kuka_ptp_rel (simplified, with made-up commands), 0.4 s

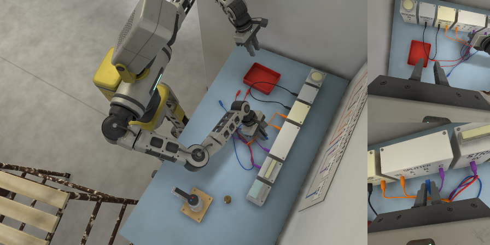R joints 70 0 -96 73 -143 78 92, 533 50 69, 57 -9 -82, -15 -99 0, 11. L joints 71 90 -60 128 -94 75 24, 392 333 268, 43 -11 -90, -26 -97 0, 27. Torso joints 471. Base. Camera 525 -426 1274, -27 32 -91, 92 37 -14

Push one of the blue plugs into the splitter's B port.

R: PTP_REL {A1 -0.03, A2 0.03, A3 0.13, A4 -0.33, A5 0.30, A6 -0.12, A7 -0.29}
R: GRIP(0.0)
